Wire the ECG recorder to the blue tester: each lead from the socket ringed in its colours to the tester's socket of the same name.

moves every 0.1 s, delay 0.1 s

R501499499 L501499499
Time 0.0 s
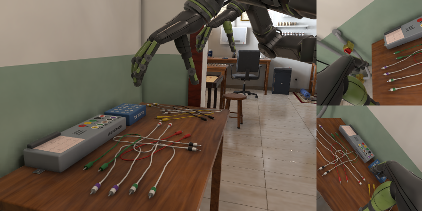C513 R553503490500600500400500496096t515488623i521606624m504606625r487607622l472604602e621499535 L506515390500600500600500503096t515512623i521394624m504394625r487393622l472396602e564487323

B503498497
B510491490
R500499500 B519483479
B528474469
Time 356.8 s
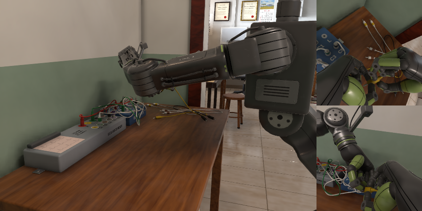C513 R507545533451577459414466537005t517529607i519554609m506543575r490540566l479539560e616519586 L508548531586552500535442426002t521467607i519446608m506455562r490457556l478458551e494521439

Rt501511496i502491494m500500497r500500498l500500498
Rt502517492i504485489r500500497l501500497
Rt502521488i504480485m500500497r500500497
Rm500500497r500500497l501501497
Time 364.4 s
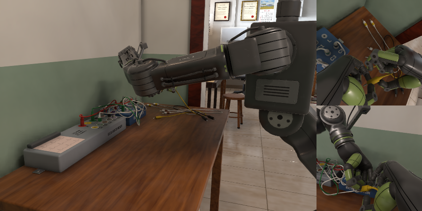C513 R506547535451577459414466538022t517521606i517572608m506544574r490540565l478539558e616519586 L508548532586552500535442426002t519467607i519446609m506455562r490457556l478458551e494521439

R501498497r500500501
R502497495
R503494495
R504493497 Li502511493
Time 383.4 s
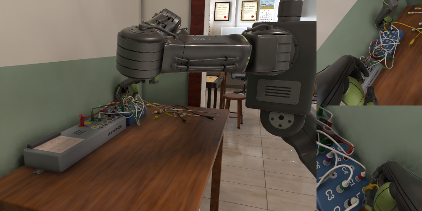C513 R464566553490599496403489479001t518534606i519556609m507545563r490543555l478542550e566512565 L493532475499600500571501429012t517472606i518433608m506457574r490460566l479461560e492502385

R502502500t503503508i500497506m500499505r500498504l501498502
Rt497482516i497519514m500501507r500497508l501497505
Rt497472515i496535514m500499510r500499505l501498508
Rt497471509i497535508r500500503
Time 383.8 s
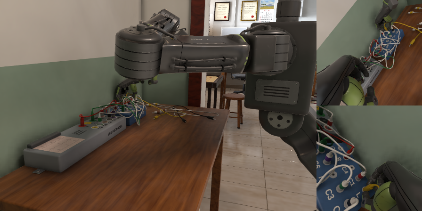C513 R464566553491600496403491479011t517528617i517565621m507545569r490541561l479539554e566512565 L492532475500600500571500429012t517472606i518433608m506457574r490460566l479461560e492502385

Rt496471505i499519502r500500502
R504508501t498473501i500505500r500500502
Rt499473499r500500502
R505510502500500499500t500475497r500500502
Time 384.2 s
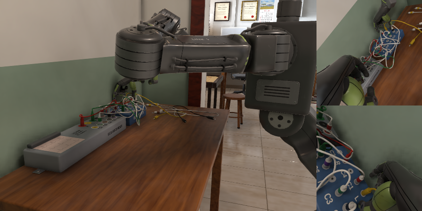C513 R463563552491600496403491479042t515510625i515591625m507543574r490541564l479539559e566511565 L492532475499600500571501429012t517472606i518433608m506457574r490460566l479461560e492502385

R505509502t500480497
R505506501
R503498499t500497499
R503490497t501507501
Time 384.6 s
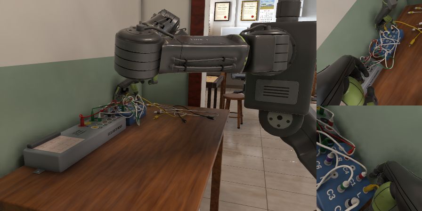C513 R465566553493600496403492479064t514488622i515591625m507543574r490541565l479539559e566511565 L492532476500600500571500429012t517472606i518433608m506457574r490460566l479461560e492502385

R503487496t500513502
R503485497t500513502
R504483497
R505481497
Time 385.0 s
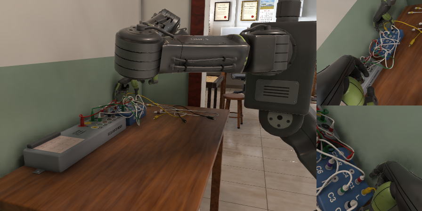C513 R465561551492600496403491479051t515501624i515591625m507543574r490541565l479539559e567509566 L492532475499600500571501429012t517472606i518433608m506457574r490460566l479461560e492502385

R505479497
R505478497
R505478497t501502499i500497496e502486503
R505478496t501508493i501488482
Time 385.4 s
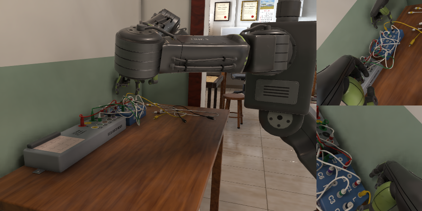C513 R467552550492600496403491479049t515503624i515590625m507543574r490541565l479539559e569505568 L492532475500600500571500429012t517472606i518433608m506457574r490460566l479461560e492502385

R505479495t501512484i501488483
R508483491502500500500t500510484i501491488
R510487488505500500500t501509489i502490497
R513494483507499499500t501510496i501490500
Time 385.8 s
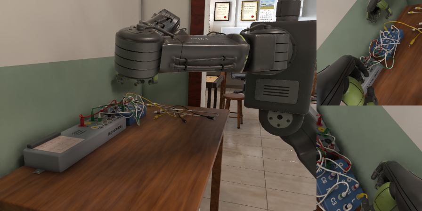C513 R469544547492600499403492479029t516516609i516576608m507543574r490541565l479539559e571499570 L492532475500600500571500429012t517472606i518433608m506457574r490460566l479461560e492502385

R515501479509499499500t501510499i500495500
R513508480509500499500t500503499i500497500e499490498
R511514484507500499500e497494497
R507516490t500499500
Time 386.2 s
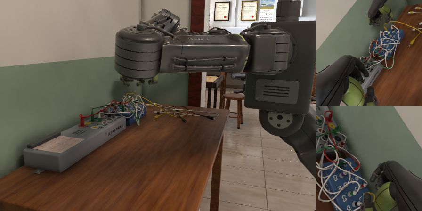C513 R475546540493599511403496477016t517524606i517568608m507543574r490541565l479539559e572494570 L492532475500600500571500429012t517472606i518433608m506457574r490460566l479461560e492502385

R504516496501500500500t500502500
R502513499501500500500t501504500
R502508500t501503499i501496499
Rt500502500i500499500
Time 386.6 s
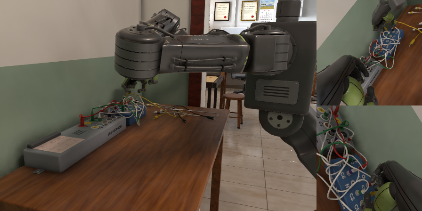C513 R476553538494599514403497477014t517526606i517567608m507543574r490541565l479539559e571495570 L492532475500600500571500429012t517472606i518433608m506457574r490460566l479461560e492502385

Rt500503499i500496499m500500499l500500499
Rt500500501i500502500m499500500l500499500
hold
Rm500500501l500500501
Rt500499500
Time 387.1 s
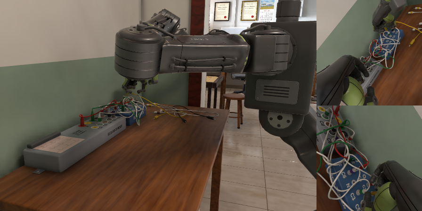C513 R476553538494599514403497477012t517528607i518566607m506543574r490541565l478539559e571496570 L492532475500600500571500429012t517472606i518433608m506457574r490460566l479461560e492502385

R501499501
hold
R502499501
hold
hold
